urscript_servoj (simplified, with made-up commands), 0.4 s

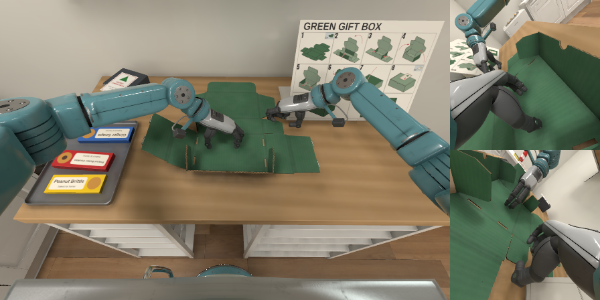R joints 57 33 -48 65 91 -64 -66, 581 -188 27, 13 11 -99, 24 96 14, 28, tips 16 17 107, 16 77 107, 6 43 75. L joints 78 21 -91 76 99 -48 -40, 502 7 17, 0 -1 -100, -9 100 -1, 70, tips 15 -5 124, 21 -90 125, 5 -90 125. Torso joints 344. Base. Head 0 54. Camera 129 0 510, 58 0 -81, 0 -100 0
right: servoj([1.0034, 0.5744, -0.8407, 1.1401, 1.5901, -1.1219, -1.1516])
right: rq_move(180)
right: set_thumb([0.016, 0.017, 0.107])
right: set_index([0.016, 0.077, 0.107])
right: set_middle([0.006, 0.043, 0.075])
left: servoj([1.3577, 0.3712, -1.5895, 1.3198, 1.7327, -0.8313, -0.7037])
left: rq_move(69)
left: set_thumb([0.015, -0.005, 0.124])
left: set_index([0.021, -0.090, 0.125])
left: set_middle([0.005, -0.090, 0.125])
set_torso([0.344])
set_base([0.000, 0.000, 0.0000])
set_head([0.0001, 0.9503])

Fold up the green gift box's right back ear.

right: servoj([0.9861, 0.5448, -0.8444, 1.0917, 1.5756, -1.0961, -1.1917])
right: rq_move(179)
right: set_thumb([0.016, 0.016, 0.107])
right: set_index([0.016, 0.077, 0.108])
right: set_middle([0.006, 0.044, 0.074])
left: servoj([1.3336, 0.3573, -1.5894, 1.2863, 1.7278, -0.8205, -0.7278])
left: rq_move(68)
left: set_thumb([0.015, -0.004, 0.124])
left: set_middle([0.004, -0.090, 0.125])
